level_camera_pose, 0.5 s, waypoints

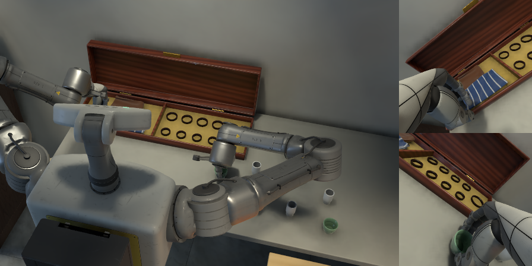R 101 1347 1119, 0 100 0, 24 0 97, 40, tips 14 22 134, 25 78 136, 7 78 135, -11 45 62. L -342 1220 1286, -2 100 -9, -23 -9 -97, 9, tips 17 -38 135, 24 -63 135, 6 -63 136, -11 -64 132. Base. Camera 1382, 1 72 70, 100 -2 0
R525837530500600500524500597040t500500500i500500500m500500500r500500500 L415805571498600491477491403009t500500500i500500500m500500500r500500500 B500500500

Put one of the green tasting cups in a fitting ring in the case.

R525833530500600500524500597025t500515497i499493499m500492498r500502498 L415805571499600491477491403009 B500499500
